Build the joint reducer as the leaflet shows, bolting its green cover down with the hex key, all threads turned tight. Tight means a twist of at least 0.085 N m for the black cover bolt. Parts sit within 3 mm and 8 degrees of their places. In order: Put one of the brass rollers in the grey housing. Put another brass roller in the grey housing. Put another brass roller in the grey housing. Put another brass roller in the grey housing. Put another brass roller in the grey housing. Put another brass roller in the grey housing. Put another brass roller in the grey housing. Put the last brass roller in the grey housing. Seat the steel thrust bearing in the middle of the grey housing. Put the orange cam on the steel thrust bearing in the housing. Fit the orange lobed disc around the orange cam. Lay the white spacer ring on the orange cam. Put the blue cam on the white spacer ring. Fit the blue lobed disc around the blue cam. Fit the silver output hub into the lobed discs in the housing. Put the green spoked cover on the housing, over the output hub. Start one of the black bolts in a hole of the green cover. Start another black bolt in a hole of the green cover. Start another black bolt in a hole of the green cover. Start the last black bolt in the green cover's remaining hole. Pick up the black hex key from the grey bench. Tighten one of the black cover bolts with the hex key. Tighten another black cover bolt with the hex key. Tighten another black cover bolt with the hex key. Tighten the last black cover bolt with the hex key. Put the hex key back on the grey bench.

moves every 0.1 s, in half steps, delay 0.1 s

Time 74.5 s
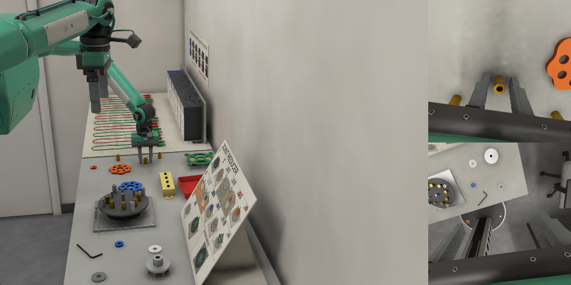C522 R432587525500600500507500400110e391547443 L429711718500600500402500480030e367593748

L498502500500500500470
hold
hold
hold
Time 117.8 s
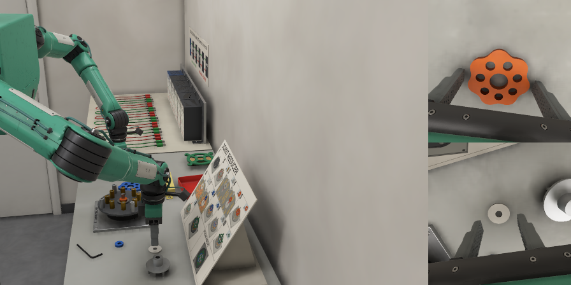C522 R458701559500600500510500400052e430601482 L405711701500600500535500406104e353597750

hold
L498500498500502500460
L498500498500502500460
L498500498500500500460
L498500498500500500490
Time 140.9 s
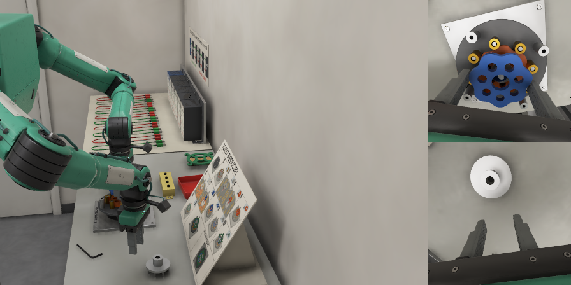C522 R448693535500600500479500402041e415594460 L425688612501600500481501402088e409625703

hold
L498500502
hold
R508498499 L496502502
R528496495 L496506500500500502500
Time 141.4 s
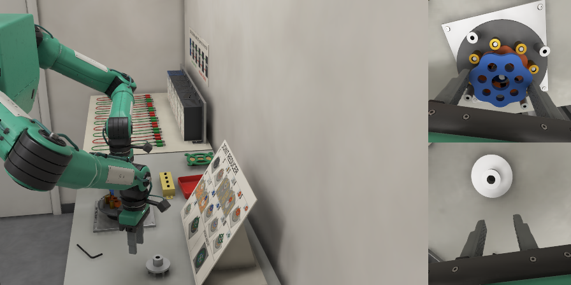C522 R448693535500600500479500402041e415595460 L425688612501600500481501402088e408625703

R545498493 L498510500
R555506490 L498514500
R553518490 L498514502
R542530493 L498510502
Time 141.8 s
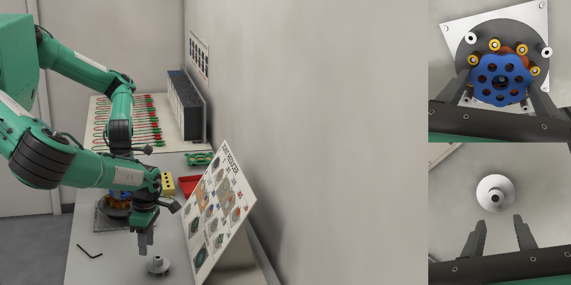C522 R456694534500600500479500402041e417595462 L425690612500600501481500402088e408626702

R526538495e515518523 L498508502
R508540499e512518521 L498508500
R500528500 L498506500
R498512500
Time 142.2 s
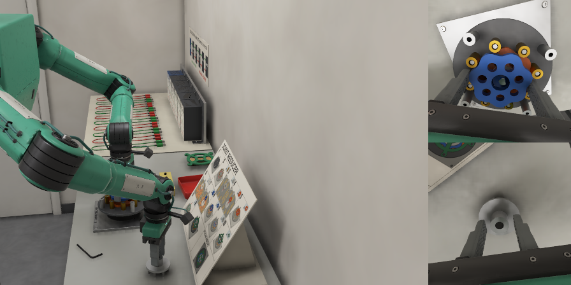C522 R463702533499600500479500402041e420598466 L425693612500600501481501402088e407627702

hold
hold
R496498502500500498460
R496498502500500498460
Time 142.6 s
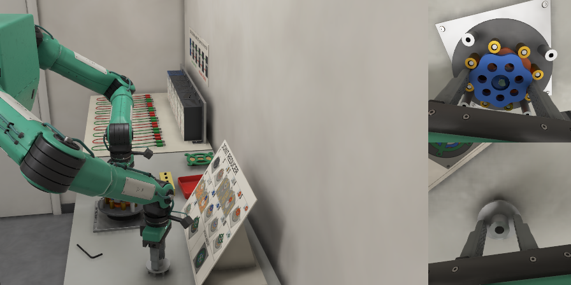C522 R463704533500600500479500402041e420599467 L425693612500600501481500402088e407627702

R498498500500500500462
R498498500
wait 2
L498500500
L498502500
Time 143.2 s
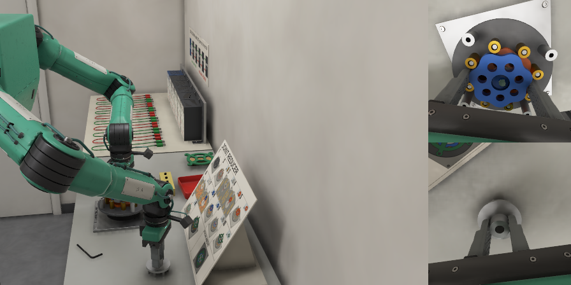C522 R463704533500600500479500402026e420599466 L425693612500600501481500402088e407627702

L496504500
L496506502
hold
hold
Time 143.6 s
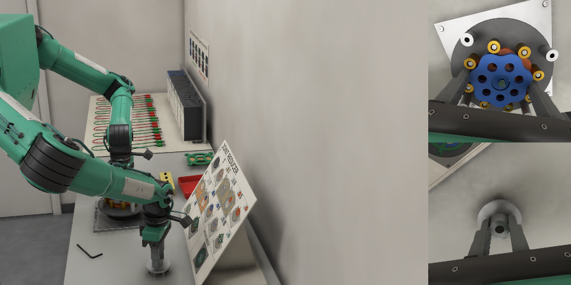C522 R463704533500600500479500402026e420599466 L425694612500600501481500402088e407627702

hold
hold
L498500502500500500510
L498500500500500500509
L498500500
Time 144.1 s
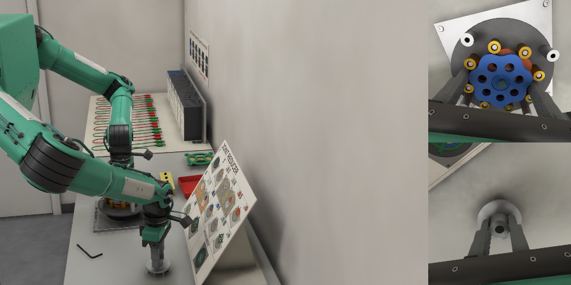C522 R463704533500600500479500402026e420599466 L425694612500600500481500402098e407627702

hold
R498486502 L498488502
R498466502 L498472502
R492440517500498500500 L508464515500502500500
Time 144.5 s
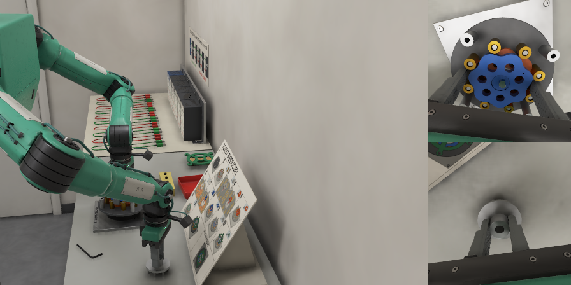C522 R463703533500600500479500402026e419599466 L425694612500600500481500402097e407627702

R480422538500492500500 L520470536500504500500
R469422566498488500500e522472516 L535478564500510500500
R457436587498484500500e534478532 L546484589500518500500
R451452602500482500500e542490550 L556490602498526500500
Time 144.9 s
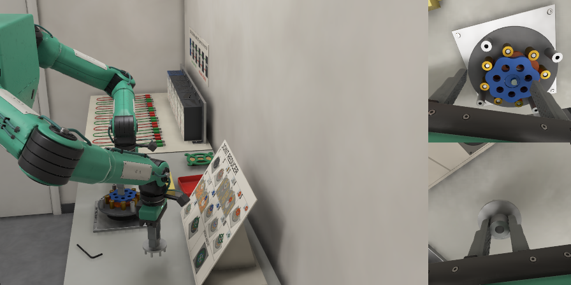C522 R458687542500600500485500401026e423592468 L431687622500600501475500403097e405619712

R448466608500480500500e545500561 L558494606498532500500
R448476610500478500500 L560494604500534498462
R446482609500476500500 L558496602500536498500
R445488607500478500500 L555498600500538500500
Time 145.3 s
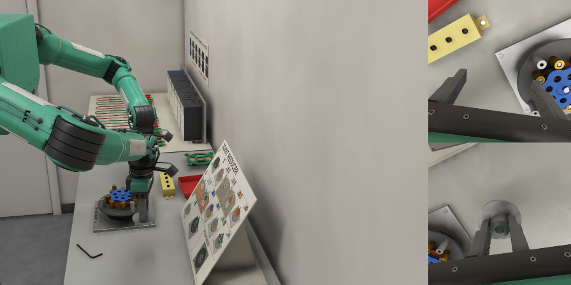C522 R449681562501600499499499400026e430592478 L442686641500600500456500410097e401611722

R444490609502478500500e541514594 L558498602500542500500
R446492611502478500500e537514600 L557498600500542500500
R446494609502480500500e530520605 L555500598500542498500
R447498604500482500500e524520604 L555500598500542498500
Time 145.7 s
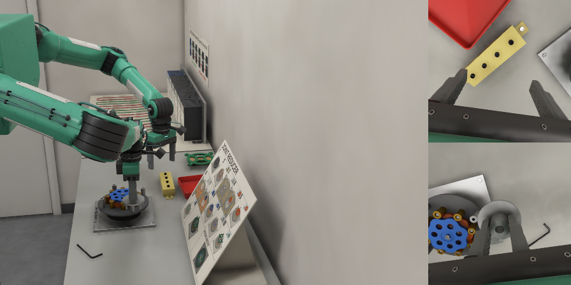C522 R437679586501600500515500401026e438596498 L454686663499600500432499427085e396604730

R449500598500486500500e516522605 L555500600502542498500
R457500581500490500500e510516585 L557500598502540500500
R468502558e503514562 L557502600500540500500
R481502532e500510534 L557504598500538498500
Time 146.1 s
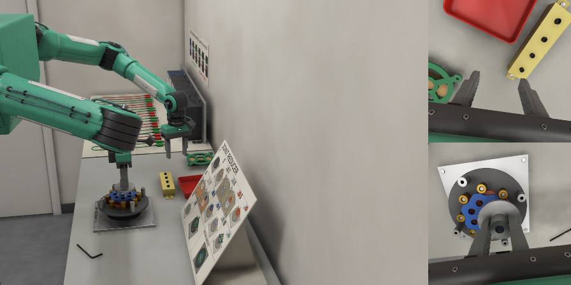C522 R427680607501600499526499403026e442600519 L467687685500600500413500451059e393600733

Re500506514 L559504600502534498500
L557506598502530500500
L553510593500526500500
L545512578500518498500
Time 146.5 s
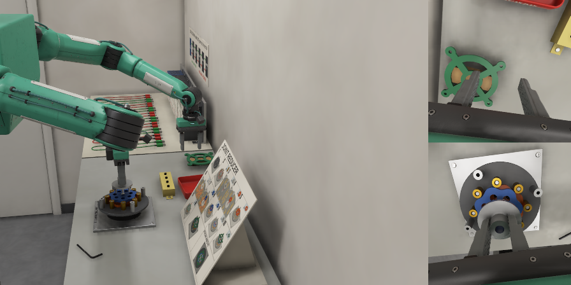C522 R425680611501600499526499403026e442601523 L481688709499600500403499476059e397600730

L532512557502510498500
L517508530
L505502511
R498498498
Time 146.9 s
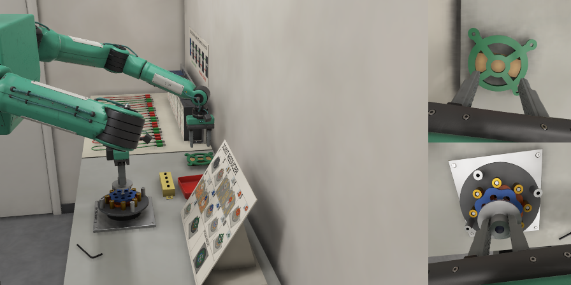C522 R425680611501600499526499403026e442601523 L487691720500600500402500483059e400602728

hold
hold
hold
hold
R499498494 L499496494
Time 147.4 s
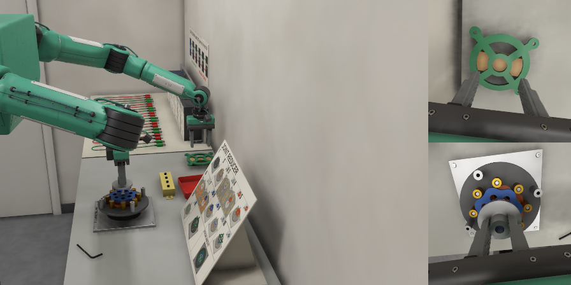C522 R425680611501600499526499403026e442601523 L487691720500600500402500483059e400602728

hold
L497496494
hold
hold
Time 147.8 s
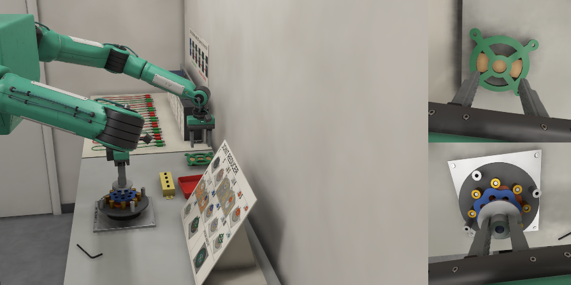C522 R425680611501600499526499403026e442601523 L487691720500600500402500483059e400602727

R496504500 L498516498
R496510502 L498534498
R498514500 L498548498
R500514498 L498550500
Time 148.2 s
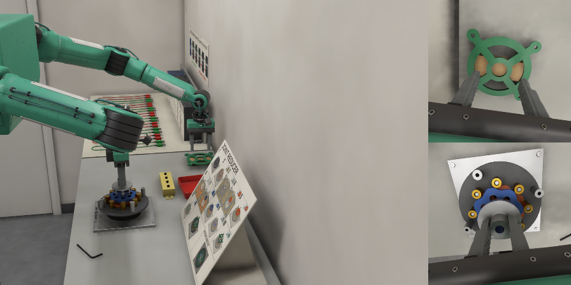C522 R425683611501600499526499403026e442603524 L487698720500600500402500483059e401605725

R498512498 L498544498
R498508498 L498532498
R498506498 L498516496
R498506498
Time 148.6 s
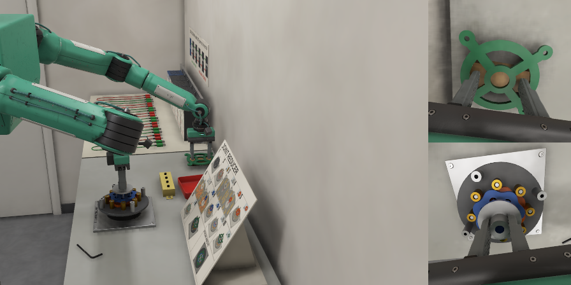C522 R425685611501600499526499403026e441604524 L487705720500600500402500483059e403609722

hold
R498500498
L498498498500500500460
L498498498500500500460
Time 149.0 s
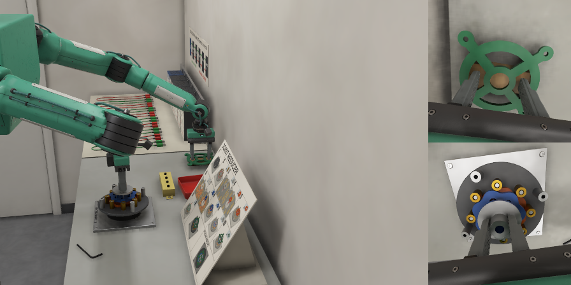C522 R425686611501600499526499403026e441605524 L487706720500600500402500483059e403609721

L498498498500500500460
L498498498500500500460
L498498498500500500490
L498498498500500500490
L498498498500500500490
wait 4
R498500498
R498502496
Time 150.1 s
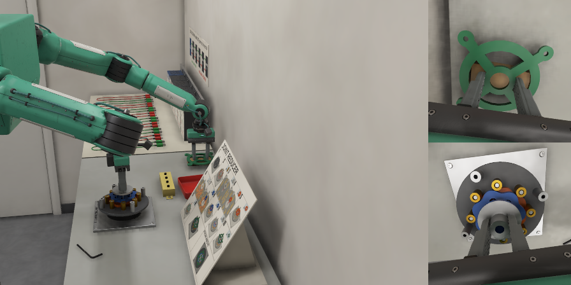C522 R425686611501600499526499403026e441605524 L487706720500600500402500483044e403609721

R497504494
R499506494
R500506496
R500506498
